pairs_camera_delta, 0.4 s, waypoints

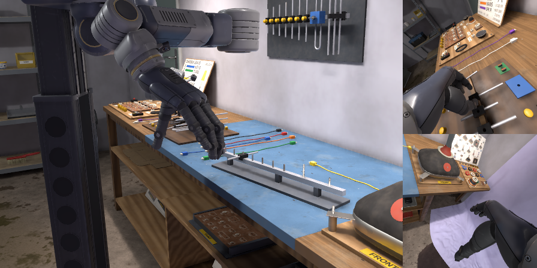R -25 20 688, 3 97 25, 91 8 -41, 96, tips 15 -12 123, 21 106 124, 4 106 125, -13 107 122, -28 104 102. L -122 -106 2018, 18 92 35, 48 23 -85, 13, tips 15 -27 124, 16 -67 126, 6 -43 74, -10 -40 66, -22 -39 59. Base. Camera 452, -4 -97 -24

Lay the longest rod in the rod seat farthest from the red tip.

R: position x=+0 y=+0 z=+0 rotation rx=+0.1 ry=+0.0 rz=+0.0 | L: position x=-6 y=+17 z=+6 rotation rx=+0.2 ry=-0.6 rz=+0.2 grip=+1 thumb thumb_x=+0 thumb_y=+0 thumb_z=+0 index index_x=+0 index_y=+0 index_z=+0 middle middle_x=+0 middle_y=+0 middle_z=+0 ring ring_x=+0 ring_y=+0 ring_z=+0 little little_x=+1 little_y=+0 little_z=+0
